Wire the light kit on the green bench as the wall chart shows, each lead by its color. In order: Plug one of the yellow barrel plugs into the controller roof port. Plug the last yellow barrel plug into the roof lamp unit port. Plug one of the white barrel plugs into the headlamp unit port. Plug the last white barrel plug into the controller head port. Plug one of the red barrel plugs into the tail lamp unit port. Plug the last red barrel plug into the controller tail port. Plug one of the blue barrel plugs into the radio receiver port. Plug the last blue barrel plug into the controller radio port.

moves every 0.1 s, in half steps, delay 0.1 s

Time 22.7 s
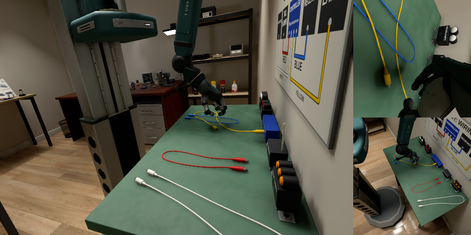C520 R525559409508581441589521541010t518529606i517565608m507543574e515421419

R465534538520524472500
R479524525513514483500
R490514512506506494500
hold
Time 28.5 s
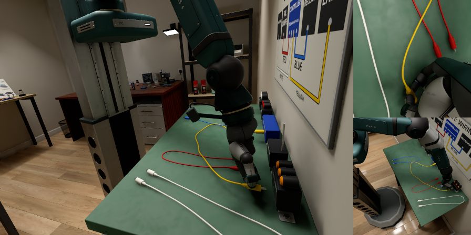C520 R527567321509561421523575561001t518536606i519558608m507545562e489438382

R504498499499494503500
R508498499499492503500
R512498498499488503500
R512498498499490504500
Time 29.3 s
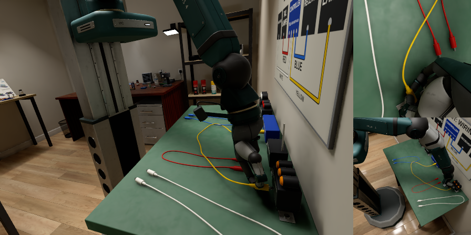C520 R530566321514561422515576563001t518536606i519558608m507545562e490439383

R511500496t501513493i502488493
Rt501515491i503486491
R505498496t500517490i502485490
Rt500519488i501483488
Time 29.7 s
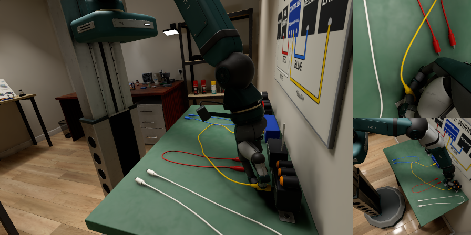C520 R532566320514561422515576563000t520536606i521557608m507545563e490440383

Rt501520487
hold
R509498495499502498500
R512496492
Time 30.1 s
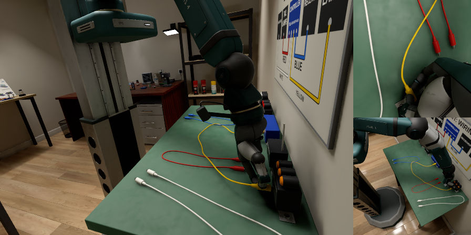C520 R531566320514561422515576563000t519536607i519558608m507545563e490440383

R517496489
R521496488
R521494488
R517492489497498497500
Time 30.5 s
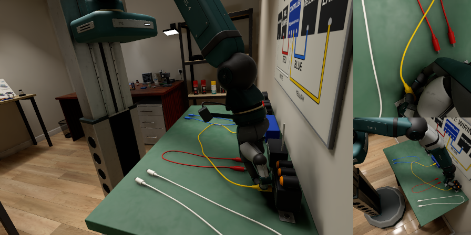C520 R533567320513562422516576563000t521537606i519558608m507545563e490442383

R512494492494496496500
R510494492492494496500
Rt498518488i504481487
R510494492497500497500
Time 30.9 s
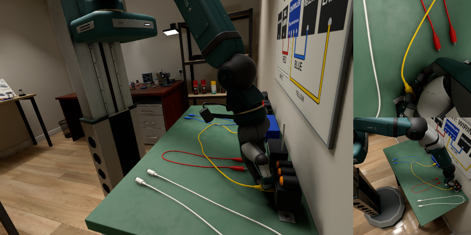C520 R534566319516559421515578561000t522537606i519558608m507545562e490442384

hold
hold
R507496495t498512493i503487492
R502498499t500503499i501496499
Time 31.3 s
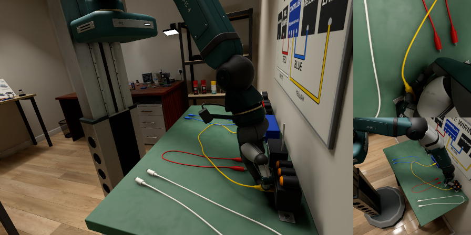C520 R533566319517558421515578561000t521537606i518558608m507545563e490441383

R502500499t500498500i500501500
Rt500496501i499504500
Rt499493500i499507500m500500501
Rt497493500i499507500m500498504
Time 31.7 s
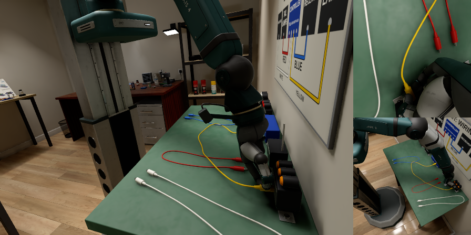C520 R534566319517558420516578560004t522534607i518561608m507545563e490441383

Ri500504500m500499509
R502498499500500500500t497498500i500501500
R501496504m500500507
R497492510m499501507
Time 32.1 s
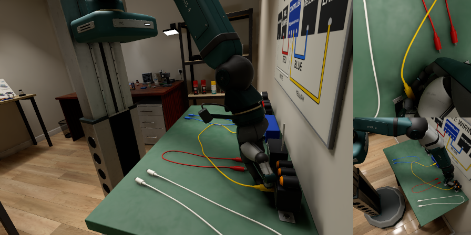C520 R534566320517558420516578560011t518529607i518566608m507544571e490441383

R488482521m499501508
R479472531501506497500m500500503
R458466532503524490500m500500499
R442466527505544483500
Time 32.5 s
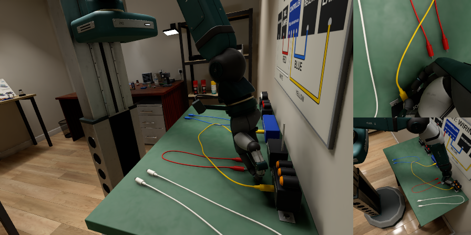C520 R530562325515558420519578560011t518529607i518566608m506544577e491434384

R444476522507554478500m500500498
R454490519508558476500
R460498519510560475500
R462500518512560474500
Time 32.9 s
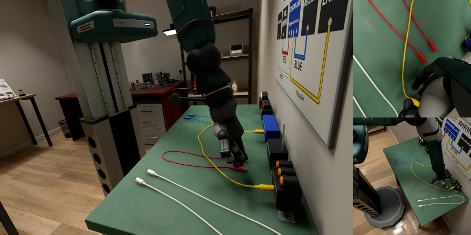C520 R518558330493562422554569549011t518528607i518565608m506544575e489423382

R464498517511560473500
R462498518509560471500
R462500518509558471500
R464500517511558471500
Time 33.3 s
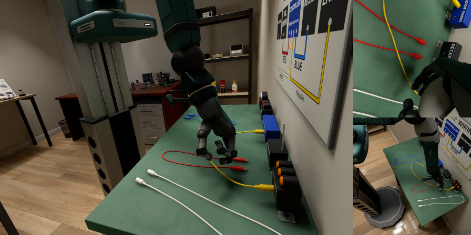C520 R509558334474571434583551522011t518528607i518565608m506544575e486420381

R464500517511558471500
R461500516511558471500
R462500518510556469500
R462500518510556469500
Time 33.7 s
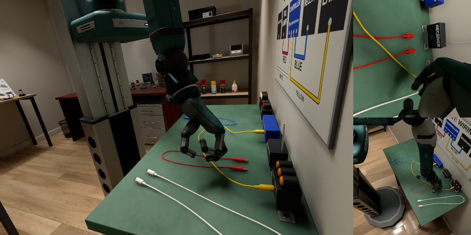C520 R501558339467582454594530486011t518528607i518565608m506544575e483418378

R462500518510556469500
R461500516511556466500
R461500516509556467500
R461500516509556465500
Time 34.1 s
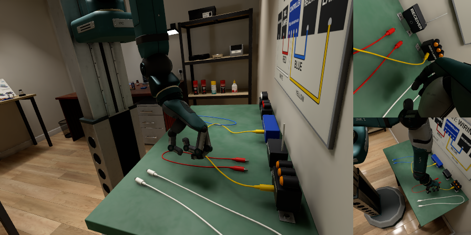C520 R494558344473593474585510449011t518528607i518565608m506544575e478417376

R460500519509554465500
R460502519509554465500
R461504521510554462500
R460506519508554463500
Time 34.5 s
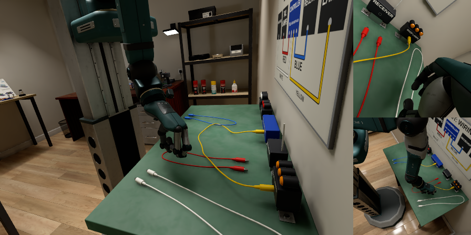C520 R486559348492599488558495419011t518528607i518565608m506544575e473419373

R462508518507552461500
R462512520507552461500
R461514521507552459500
R461518521507552459500
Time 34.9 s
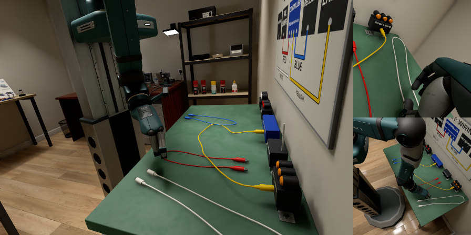C520 R479561353517598493520489403011t518528607i518565608m506544575e468425369

R461522521506550457500
R462522520504548458500
R464520519503544461500
R467518516502540465500
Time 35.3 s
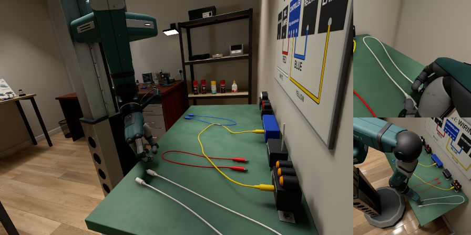C520 R472565357543589485480493402011t518528607i518565608m506544575e462436367

R477514513503530473500
R486510507500518483500
R492506503500508494500
hold
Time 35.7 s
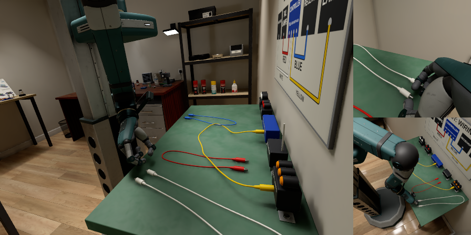C520 R469567359554581477461500408011t518528607i518565608m506544575e458444367

R500500500500500500500
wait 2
R504504492
R508508482501498502500
R516516469501496502500
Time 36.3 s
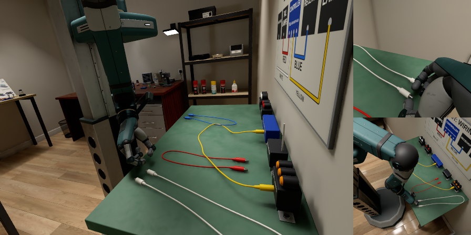C520 R469567358554581477461500408011t518528607i518565608m506544575e457445367

R520522461501496502500
R515528471
R506530487
R501524496
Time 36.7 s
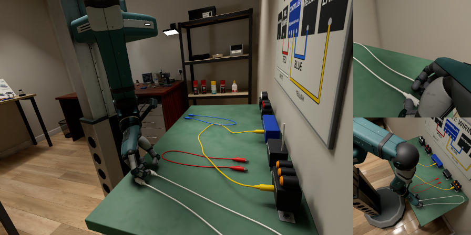C520 R472572352554581479463500407011t518528607i518565608m506544575e459446367

R500520500t500501500
R503520501504496505500t500503499i500498499m500501499
R504518501508492510500t500507497i500495498m501500497
R507516502511484517500t501510496i501492497m501500497
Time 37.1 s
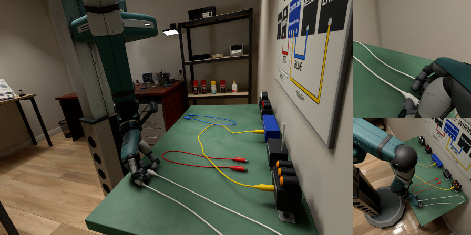C520 R471574351552582478465496406009t518529606i519563607m505543574e458448367

R511516502513476525500m501500497
R513514500513470531500t500496502i499505503m501500503
R512512498512464534500i498506504m500500503
R513508495508460535500t499495502i498507504
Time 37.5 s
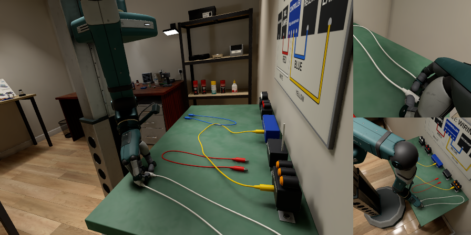C520 R470575350537592489481496402001t519534605i519558605m506543570e458442366

R513508495504458535500t499498501i498506503m500501504
R511506496499458532500i499502501m500501503
R509506495497456533500m500501501
R506506494495456534500
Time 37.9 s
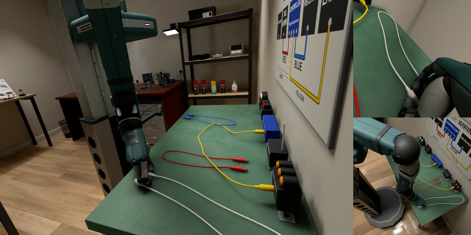C520 R470575350514599499511497401008t519531606i518564608m506543575e459437366

R506506494494456532500i499500501m500500499
R506504494490456531500t498499502
R504504494485456529500
R504506494480456528500i499502502
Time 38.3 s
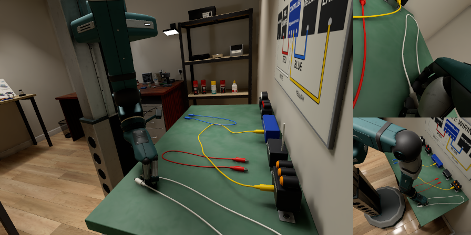C520 R470575348491599494543499410007t518531606i518562607m506543574e462435367

R505506496479456529500
R502506495480460526500
R502506495481466524500t500500501i499501501
R501506496485476518500t501503499i500498499m500500499
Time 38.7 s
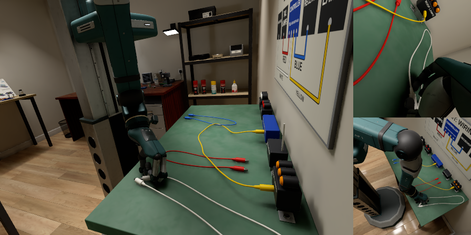C520 R470575347476594475569498428007t517531606i518562607m506543574e464437368

R501506497491484512500t502507497i501494498m500500497
R499506498496492506500t502513494i502489495
Rt502517491i503484492m500500497
Rm500500497
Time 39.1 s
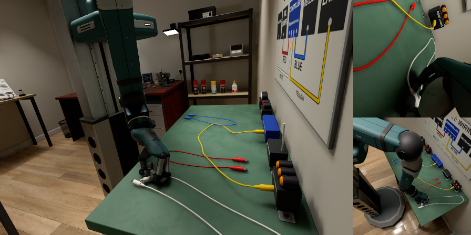C520 R471575345472589465578500437000t518536604i519558605m506543572e465439368

Rt502514493i503485492m500500497
Rt502514493m500500497
Rt502513494i502486493m500500497
Rt502512494i502487494m500500497
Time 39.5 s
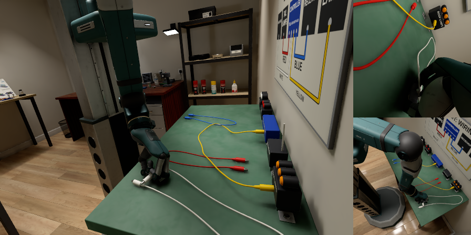C520 R470575346472589465578500437000t518543602i520553604m507543568e465439368

Rt503513493i503486493m500500497
Rt500500504i500499503m500500508
Rt500498502i499501501
Rt501506498i501494497m500501505
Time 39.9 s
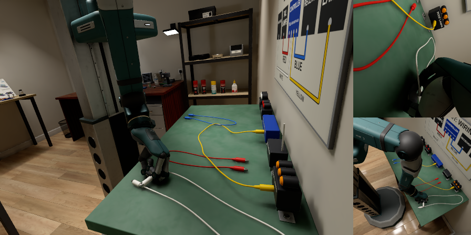C520 R471575346472589464578500437000t518543604i519552606m507543567e465439368

R499500498t503514491i503487491m500501498
Rt503517489i504484489m500500497
Rm500500497
Rt503515489m500500497
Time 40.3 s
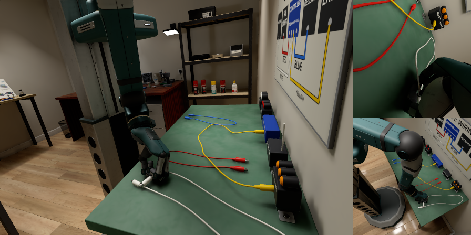C520 R471575346472589465578500437000t518543604i519553606m507544570e465438368

Ri504485489m500500497
Rt503514490i504486490m500500497
R500500500t502512491i503488491
R500498500t501503496i501497496m500500502
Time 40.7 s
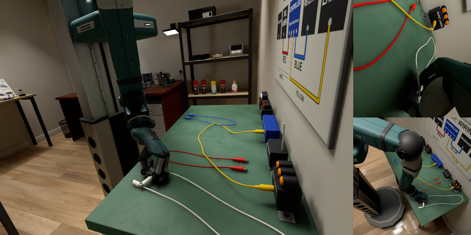C520 R470574346472589465578500437000t517543604i519553606m507544567e465438368

Rt500490500i499509500m499501504
R500498500t500484501i499515502m500500504
Rm500500502
Rt500491502m500500502
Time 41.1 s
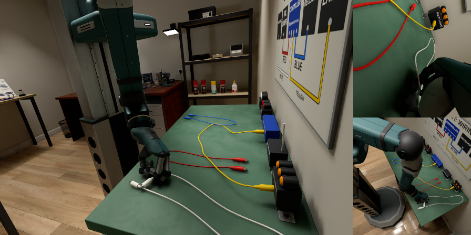C520 R470574346472589465578500437006t517532604i518563607m506544570e465438368

Ri499502500m500500504
R500498500499502498500t500500501i499500500
R499490503501506496500i500499500
R498480505503512490500i500499500
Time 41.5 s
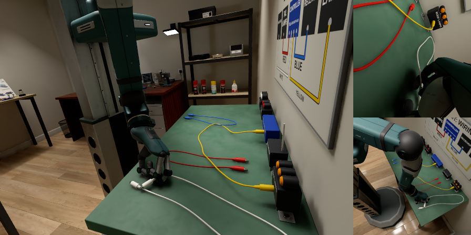C520 R471574346472589465577499436013t518527606i517567608m507544574e465438368

R496462508506522481500i500499500
R495446510507532472500i500499500
R494444513509540465500t500501501i500499500
R492450513509544461500i500499500
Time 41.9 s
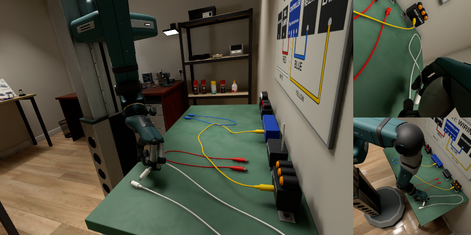C520 R470565348482595473563490423012t518528606i518566608m507544574e464431368

R491468516511544460500t500501500
R491488516511544460500
R493498515510544458500
R493502517510544458500
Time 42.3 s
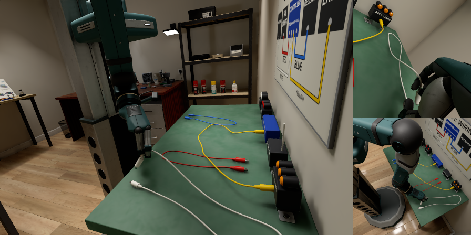C520 R469559352505599483530483406011t518529606i518565608m507544574e461426367

R492504518509544459500
R492508518508544457500
R493516517508542457500
R493526517508540457500
